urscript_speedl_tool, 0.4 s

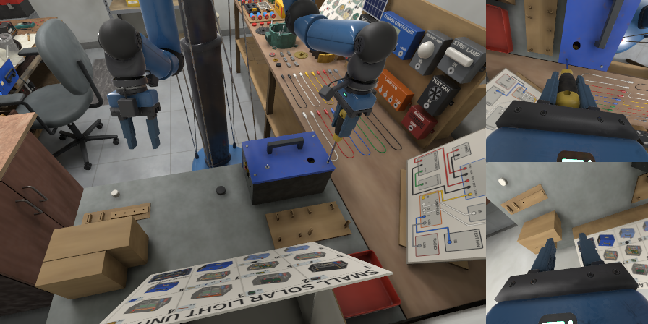R -247 411 411, 0 93 -37, 100 0 0, 46. L 262 435 486, 0 100 0, -20 0 98, 33. Base. Camera 726, -1 76 64, 100 1 0

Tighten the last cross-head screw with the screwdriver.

speedl(in_tool([0.000, 0.000, 0.000, 0.00, 0.00, 0.00]), a=5) # right
rq_move(129) # right
speedl(in_tool([-0.003, 0.005, 0.000, -0.01, 0.01, 2.14]), a=5) # left
rq_move(192) # left
set_base([0.000, 0.000, 0.000])
